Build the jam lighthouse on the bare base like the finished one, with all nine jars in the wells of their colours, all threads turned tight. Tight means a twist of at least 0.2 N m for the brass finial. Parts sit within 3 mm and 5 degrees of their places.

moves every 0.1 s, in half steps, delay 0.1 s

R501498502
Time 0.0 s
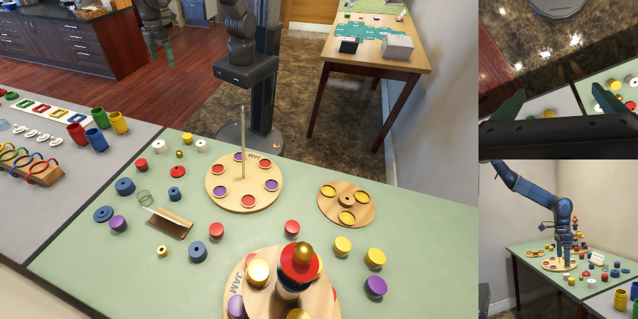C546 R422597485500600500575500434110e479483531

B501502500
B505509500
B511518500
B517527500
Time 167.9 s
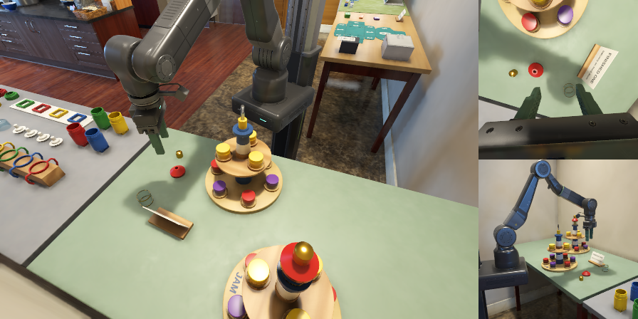C546 R443609364500600500499500400058e495498415

R426586472499536503500
R433588473499532503500
R444586476498528501500
R458580483498522501500
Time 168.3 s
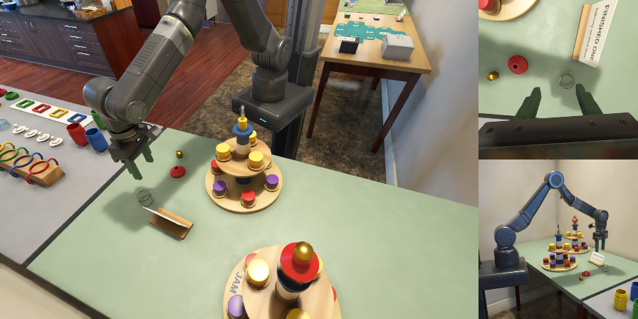C546 R427627358500600501474501403058e481514404

R472566489498516501500
R487552495498510501500
R495540498
R500526500501502502500
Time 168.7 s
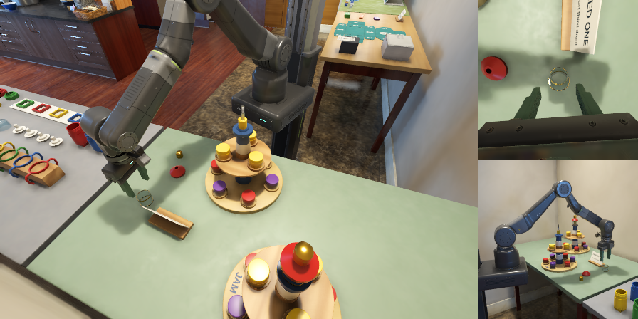C546 R421642356501600500464500407058e476523400

R500510500
hold
hold
hold
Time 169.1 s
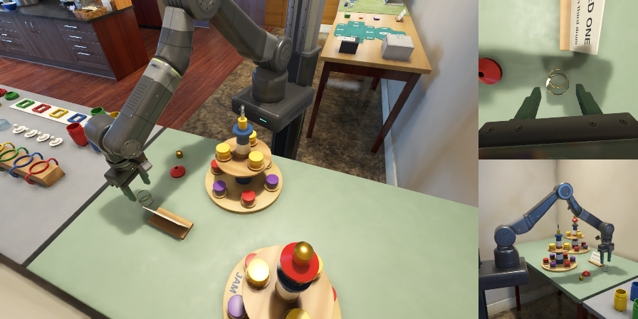C546 R421644355500600500463500407058e476524399

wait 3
R504498503
hold
hold
R500498500
R500502500
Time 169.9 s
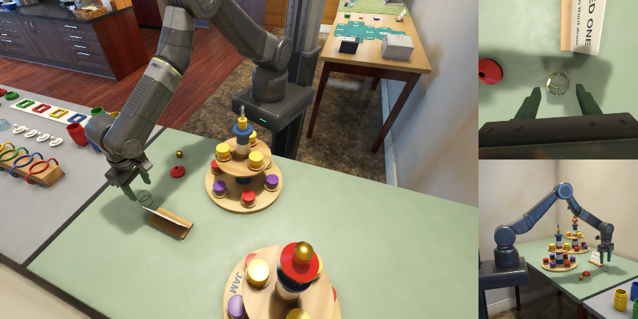C546 R422643355500600500463500407058e476524399

R501518502
R501536502
R501542502
R501538502
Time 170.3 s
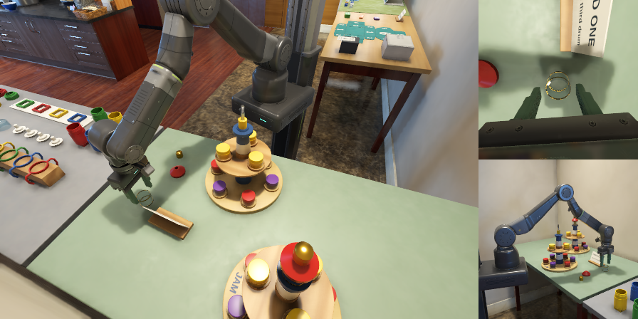C546 R421651355500600500463500407058e475528397

R503528501
R503520501500500500481
R501510502
hold
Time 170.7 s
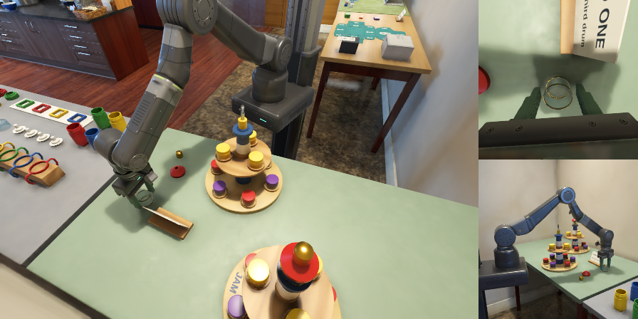C546 R422655356500600500463500407043e474531396

hold
R501496502
R500480500
R503458501
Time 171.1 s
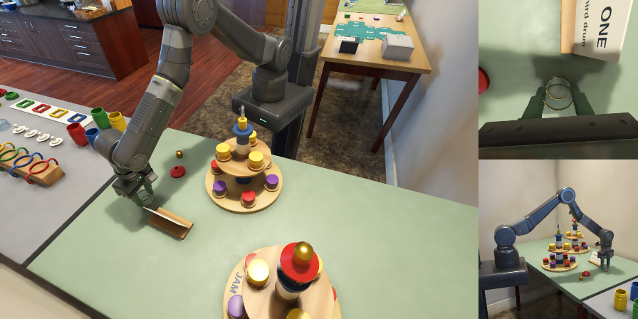C546 R422654356500600501463501407042e474530396

R506432504
R514414506
R529398513500498500500
R545388520500496500500
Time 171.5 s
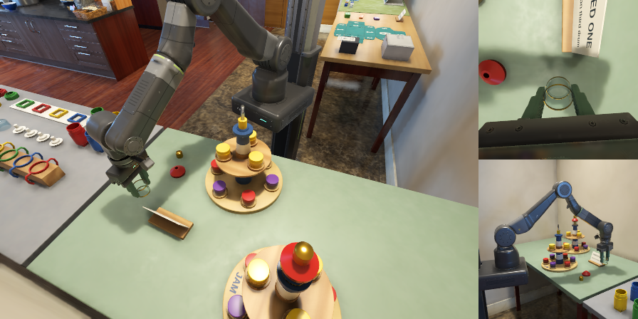C546 R425636357500600500464500407042e480518402

R564390526500494500500
R578402531499494498500
R586410534499494498500
R588414535502492499500
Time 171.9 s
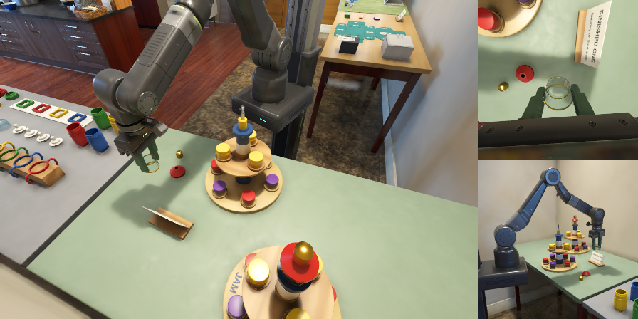C546 R440615363500600499468499405042e494499414

R592414533502492499500
R594414527502492499500
R595414525500492500500
R596416519500492500500
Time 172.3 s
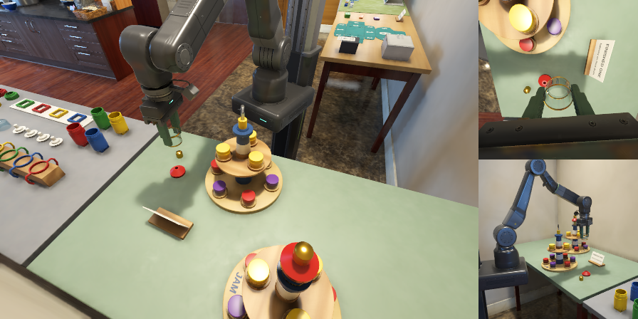C546 R460596369499600500474499403042e510486428

R601422519501494497500
R603426519501494497500
R603432519500494500500
R598438519500496500500
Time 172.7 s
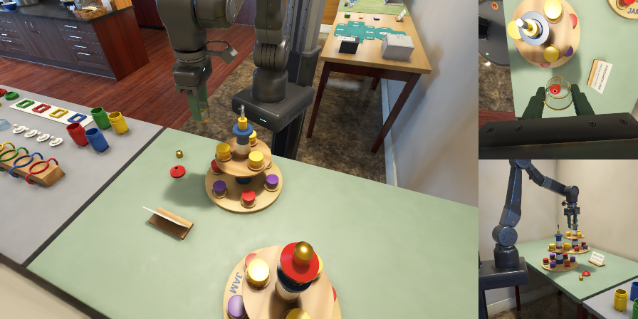C546 R484579373499600500479499402042e523479444

R581450516501498497500
R563460511501498497500
R548470507
R535478507
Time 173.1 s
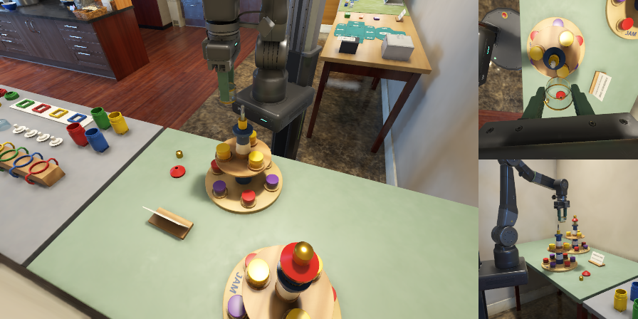C546 R497571376500600500480500402042e528476454

R518488505
hold
R500500500
hold
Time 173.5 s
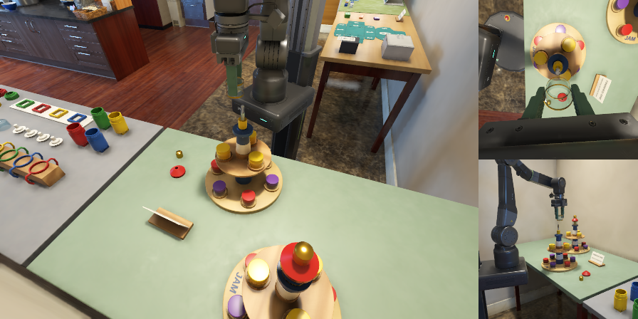C546 R498570376500600500480500402042e529476456

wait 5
R513524498
R523550497
R522572496
R513578498
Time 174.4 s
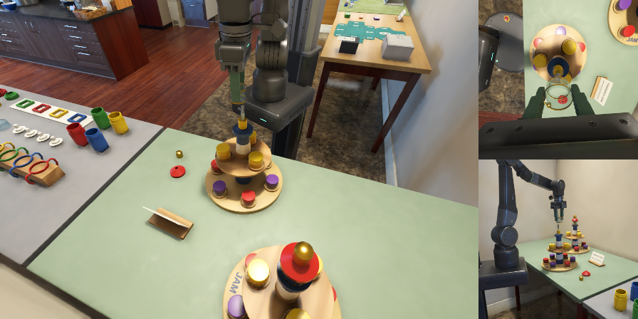C546 R502580375500600500480500402042e529477452

R504570500
R501556502
R501542502
R501530502
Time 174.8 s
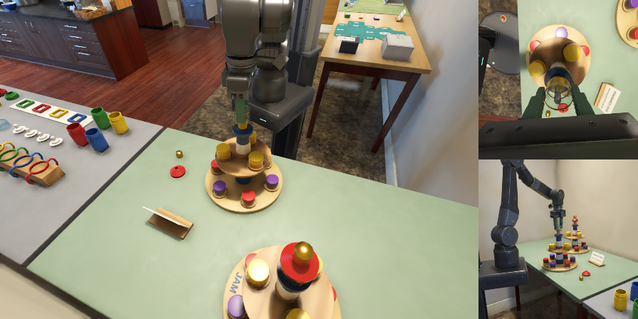C546 R502592375500600500480500402042e528478444

R501522502
R499516503
hold
hold
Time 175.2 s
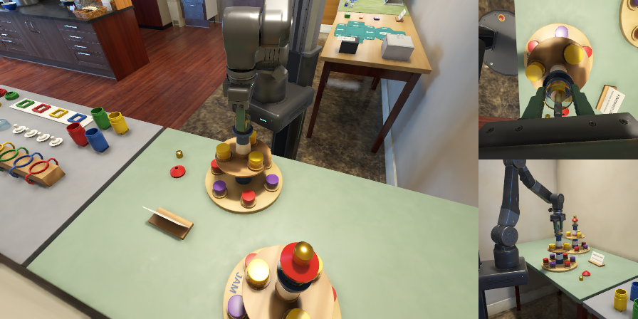C546 R502596375500600500480500402042e528479442

hold
R500502500500500500510
hold
hold
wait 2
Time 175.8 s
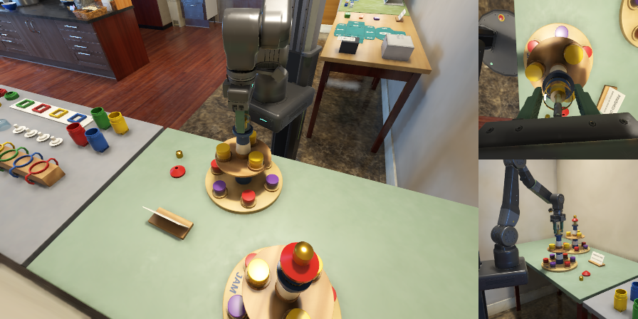C546 R502597375500600500480500402052e528479442

R499498503
R499488503
R499472503
R498452501
R497434504
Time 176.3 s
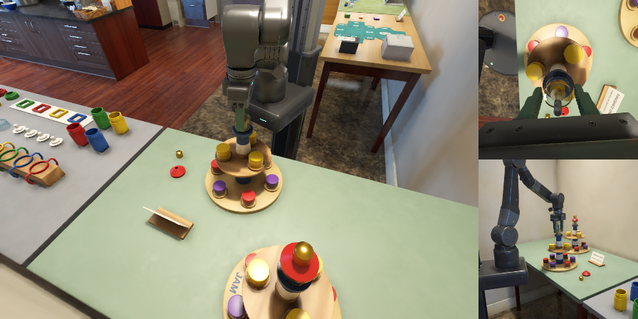C546 R502593375500600500480500402052e528478445

R477458507500498500518
R440516514500492500500
R412562516500490500500
R408578516500488500500
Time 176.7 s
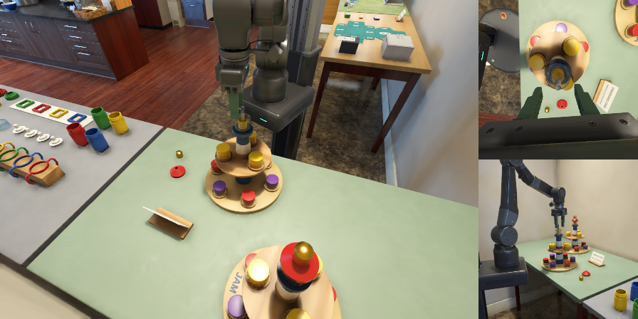C546 R494590377500600500484500401052e525479444

R411582519500486500500
R412584521501484502500
R411582519499484503500
R413582518499482503500
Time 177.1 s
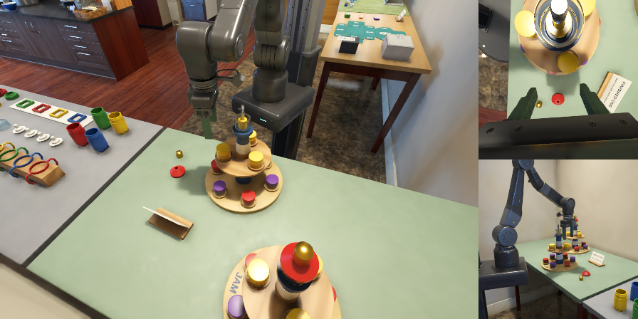C546 R475607380501600500494500400070e513484431

R415584517500482500500
R415584517500484500500
R418582518499486503500
R426578517499488503500
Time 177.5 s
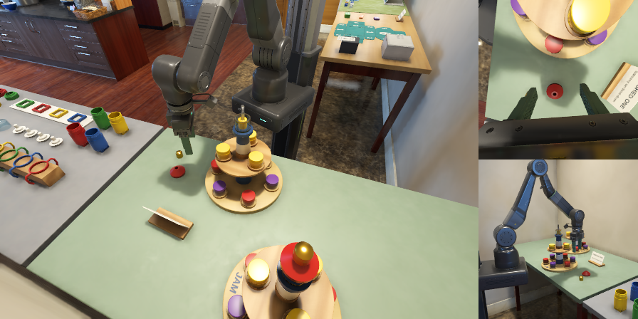C546 R456625384501600500506500400070e497495419

R437568513499490503500
R452556510500492500500
R469544509500494500500
R480536505
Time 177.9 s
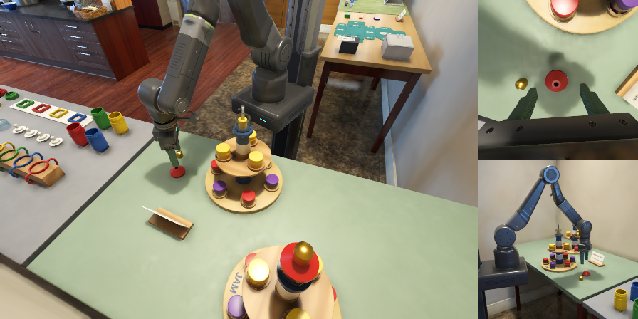C546 R444639386501600500513500401070e486504413

R490522503499498503500
R496510502
hold
R501498502
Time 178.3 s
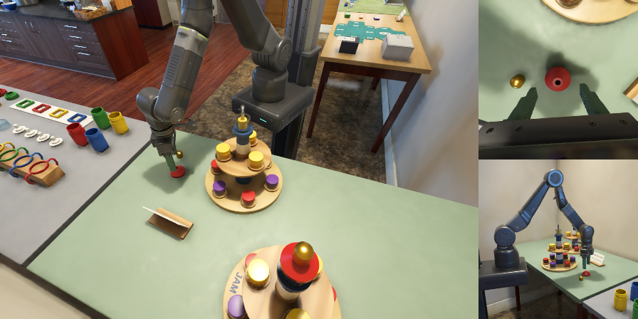C546 R442644387500600500515500401070e484506412

hold
hold
hold
R503498501
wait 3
R501524502
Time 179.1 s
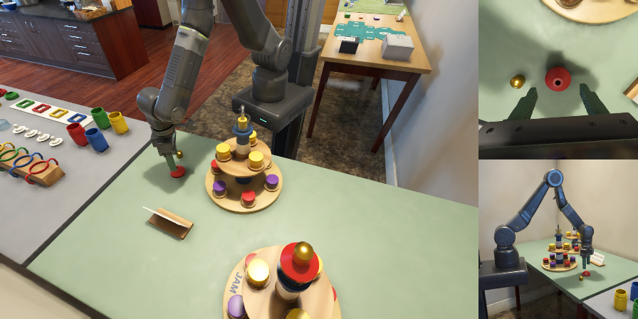C546 R442643387500600500515500401070e484506412

R501548502
R501554502
R503544501
R503532501
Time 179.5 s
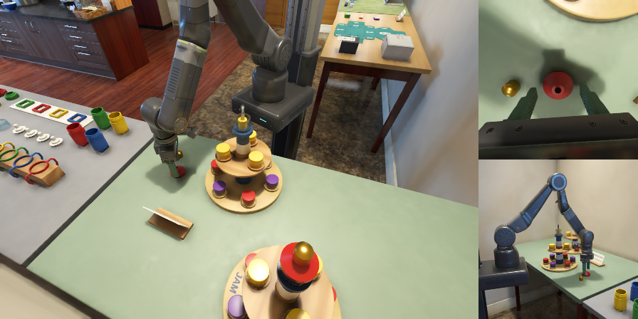C546 R442655387500600500515500401070e480513407

R501524502500500500473
R501514502
hold
hold
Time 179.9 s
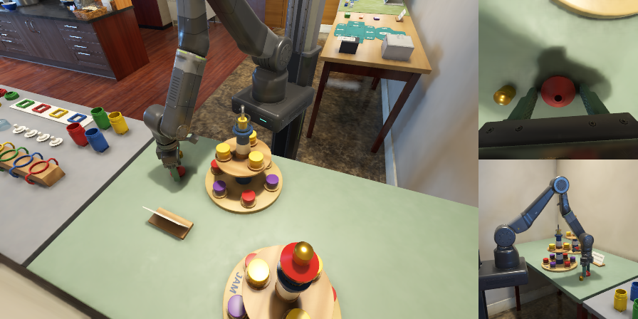C546 R442657387500600500515500401070e478515405

hold
hold
R500494500
R500478500
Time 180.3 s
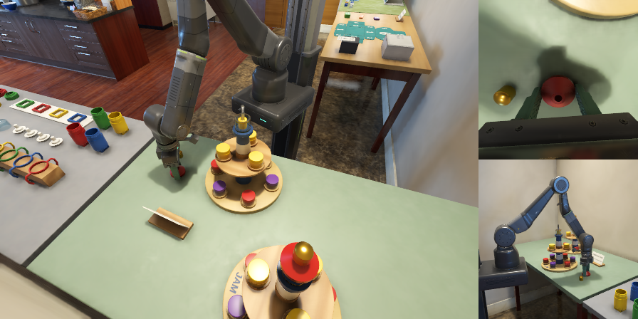C546 R442657387500600500515500401055e478515406

R503458501500498500500
R509434500500492500500
R518414496500486500500
R533398490500478500500
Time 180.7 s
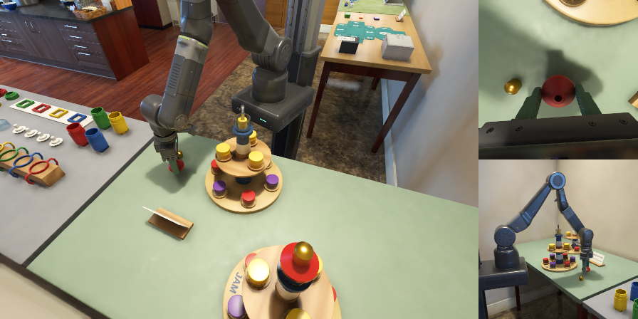C546 R444644386500600500520500402055e485506411

R548390485500472500500
R564390480500470500500
R571394476500468500500
R572396478502464499500
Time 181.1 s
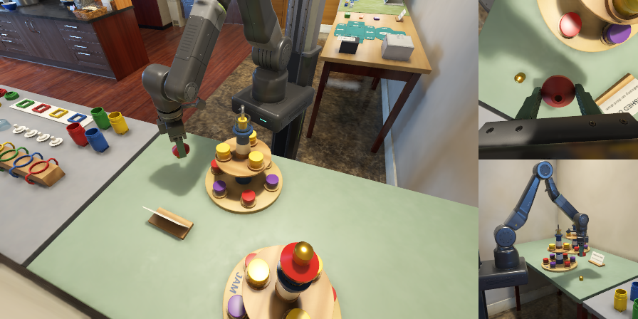C546 R458618381499600500544500410055e501491422

R570394479501464497500
R566390481499464498500
R563388483499464498500
R565390483500464500500
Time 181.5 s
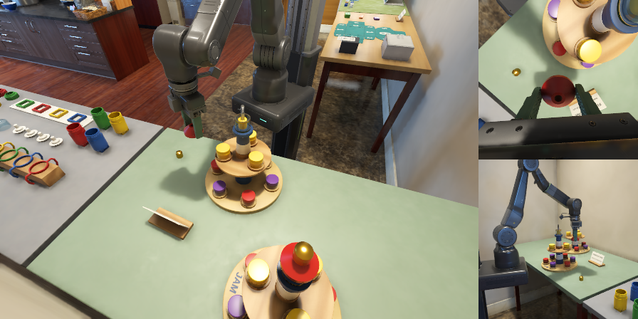C546 R470598378500600500564500423055e515482436

R572396483500466500500
R582412480500470500500
R587430477501474497500
R579450479501478497500
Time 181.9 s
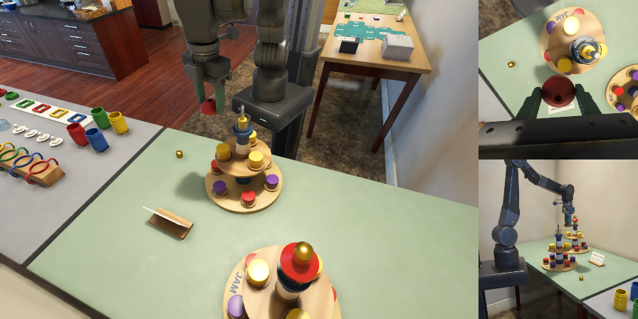C546 R487578373500600500580500440055e525478447

R565466483499484498500
R549478487500490500500
R536486491500494500500
R521492497
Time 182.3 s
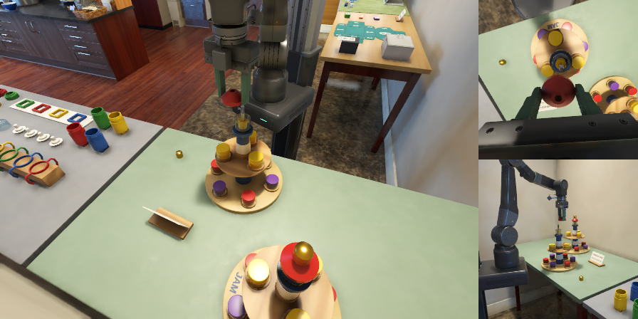C546 R499573370500600500585501447055e528477450

hold
hold
hold
hold
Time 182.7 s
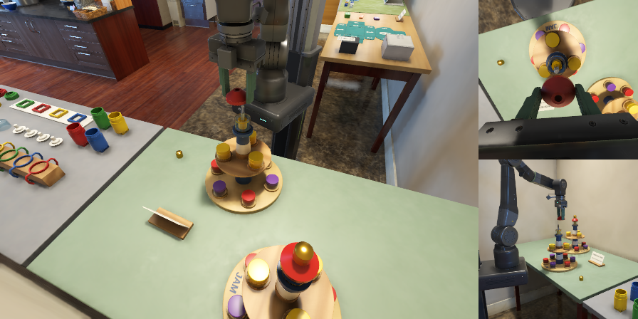C546 R500573370500600500585500448055e529477450

R498500501
hold
R498500501
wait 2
R507506514
R513514527
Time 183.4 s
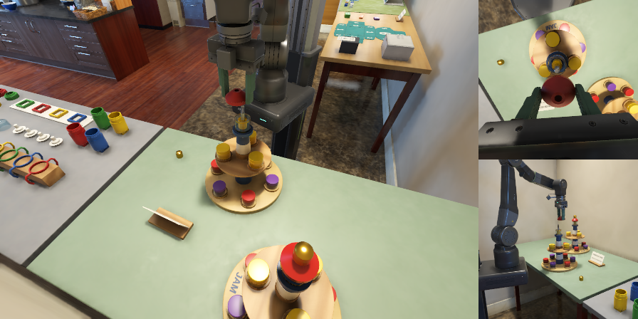C546 R500574371500600500585500447055e529477450

R514520529
R513522522
R509522513
R503520505
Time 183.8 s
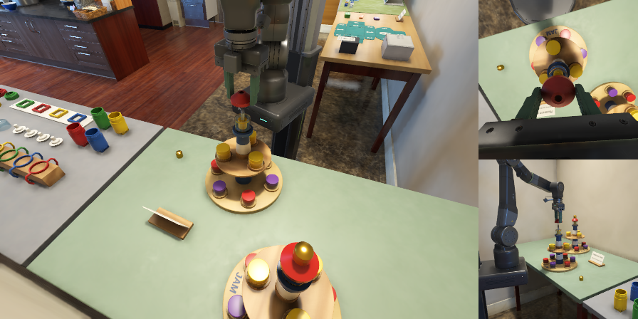C546 R503579375500600500585500447055e529477453

R499518503
R498514501
hold
R501502502
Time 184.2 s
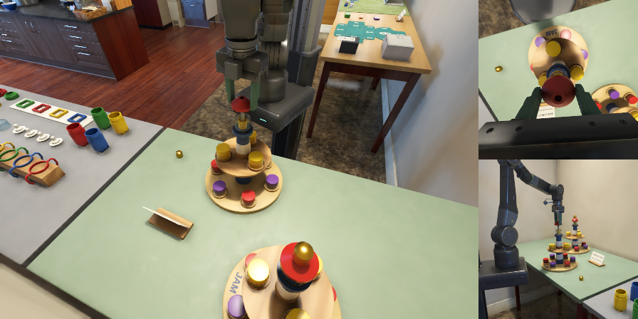C546 R502581375500600500585500447055e529477451

hold
hold
R500514500
R500528500
R499532503
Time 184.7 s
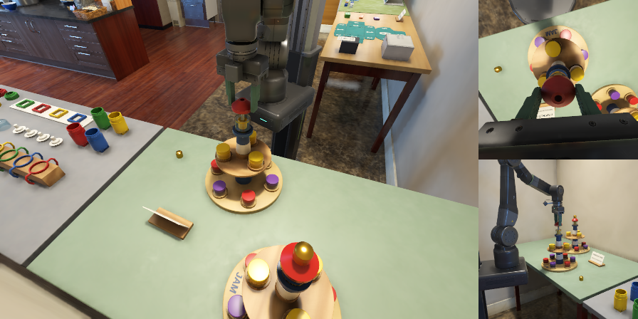C546 R503584375500600500585500447055e529477450

R499526503
R499520503
R501516502
hold
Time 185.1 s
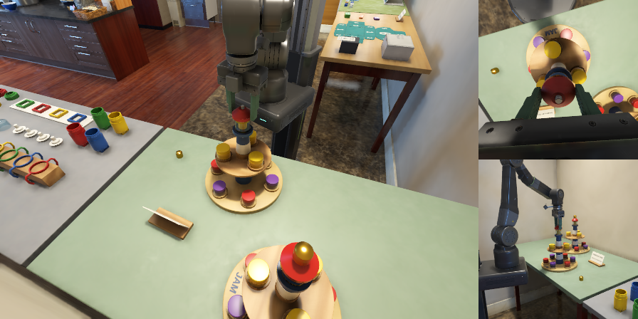C546 R503590375500600500585500447055e529478447

hold
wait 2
R498500501500500500510
hold
hold
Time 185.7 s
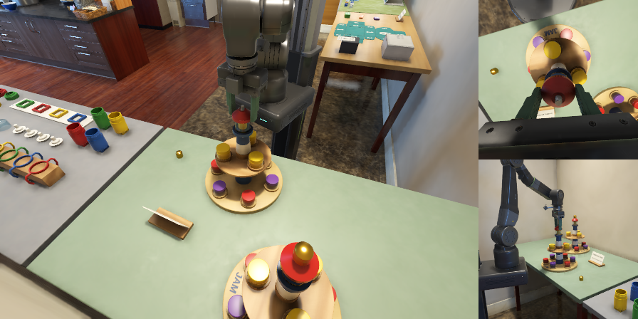C546 R502590375500600500585500447063e529478447

hold
R501496502
R501482502
R497464504
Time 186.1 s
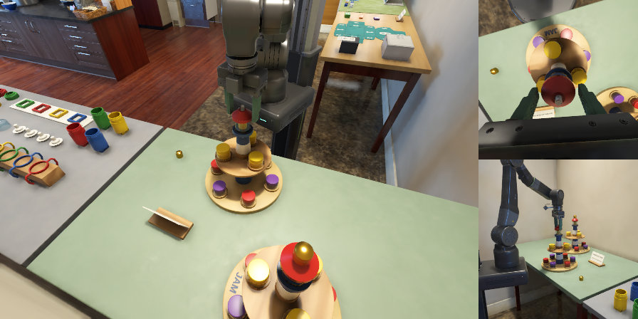C546 R502588375500600500585500447065e529478448

R484454512500494500500
R464454522500486500475
R434470539500476500500
R410490553500468500500
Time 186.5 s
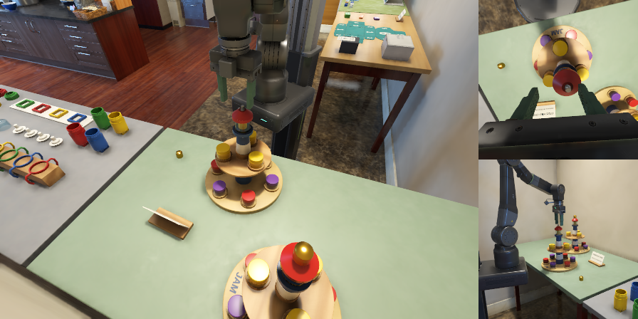C546 R495580380500600500590500456064e528476454

R401512557500462500500
R403530552500458500500
R409544547501456502500
R417552543501456502500
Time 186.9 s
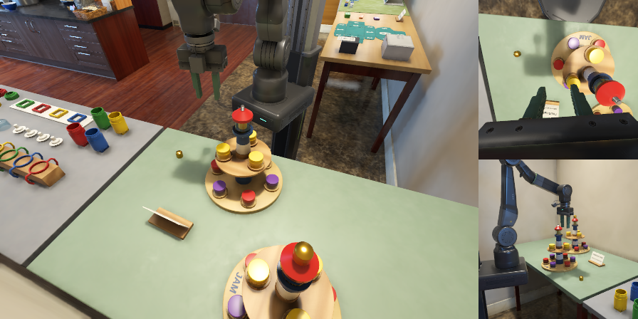C546 R474585391501600499599499485040e523477453

R424560540501456502500
R431564536501456502500
R436568534501454502500
R437572531499454503500
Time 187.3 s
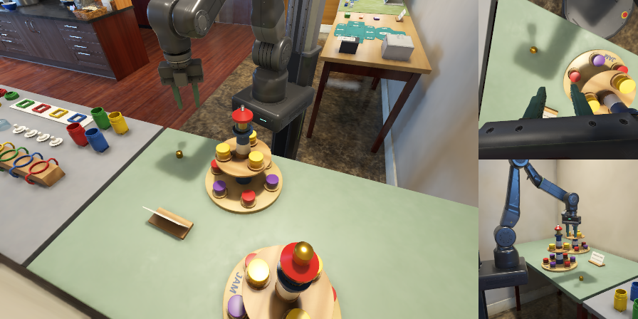C546 R459598398501600500598499518040e513480445

R439576530499456503500
R443580530501456502500
R449588527501456502500
R454594525500456500500
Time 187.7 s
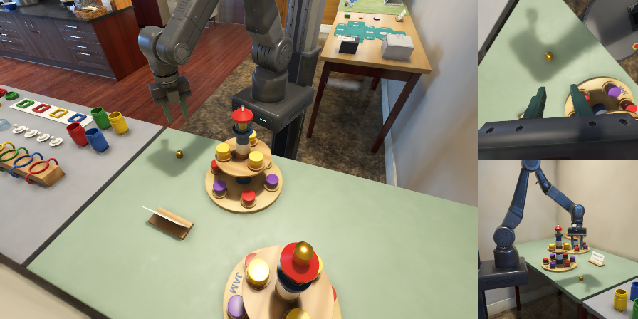C546 R447616404500600500587500549040e498487435

R461596521500460500500
R472594516499466503500
R485578510499474503500
R492562506500480500500
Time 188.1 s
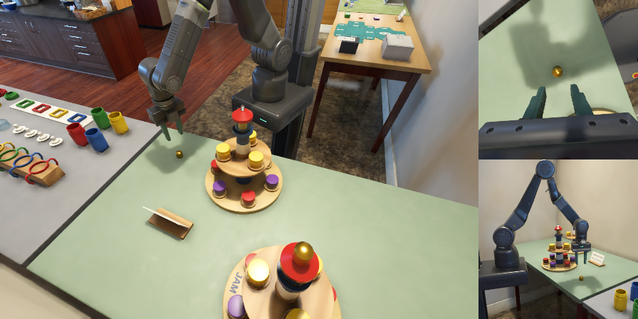C546 R440637408500600500571500571040e484497426

R497546504500486500500
R500534500500492500500
R502518499499496503500
hold
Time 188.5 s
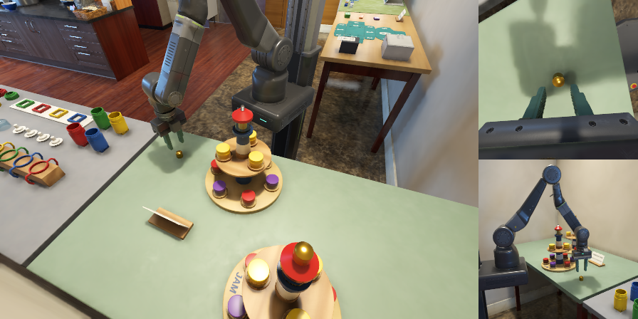C546 R440644408500600500566500575040e479502422

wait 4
R503498501
hold
R503498501
hold
hold
R503522501
